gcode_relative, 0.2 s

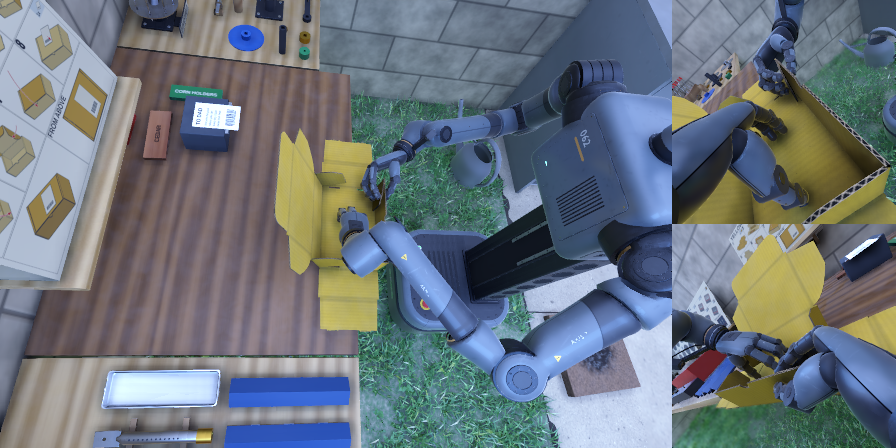R 473 -67 814, 6 97 -23, 100 -6 1, 9, tips 16 38 121, 25 60 124, 6 66 123, -14 66 121. L 551 41 778, 1 -2 -100, 6 100 -2, 80, tips 17 1 123, 28 -95 125, 6 -96 124, -17 -95 121. Base. Camera 739 359 1636, -16 -38 -91, -99 3 16

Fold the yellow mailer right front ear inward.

T1 G91 G1 X-9.4 Y-12.3 Z0.1 A0.0 B0.0 C0.0 S11.8
T1 M100 (thumb) -0.2 -5.0 1.1
T1 M100 (index) 0.0 3.1 1.1
T1 M100 (middle) 0.0 1.8 0.0
T1 M100 (ring) 0.0 1.7 0.0
T2 G91 G1 X0.0 Y0.0 Z0.0 A0.0 B0.0 C0.0 S64.5
